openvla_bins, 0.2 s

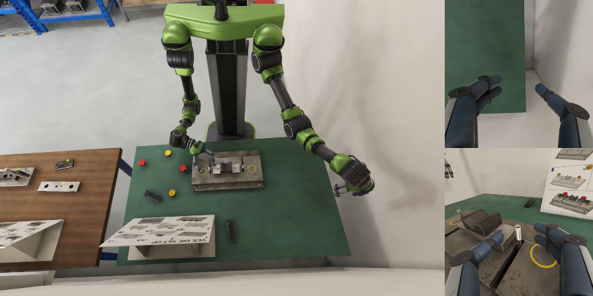R -77 100 1160, 52 83 -21, -85 48 -22, 50, tips 0 -34 146, 12 33 147, -12 33 147. L 548 199 953, 6 47 88, 99 6 -10, 53, tips 0 36 146, 12 -34 147, -12 -34 147. Base. Camera 1997, -6 -47 -88

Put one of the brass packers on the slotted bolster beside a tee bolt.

107 113 121 137 131 143 100 128 128 128 128 128 128 128 128 128 128 128 128 128 128 128 109 128 128 128 128 128 128 128 128 128 128 128 128
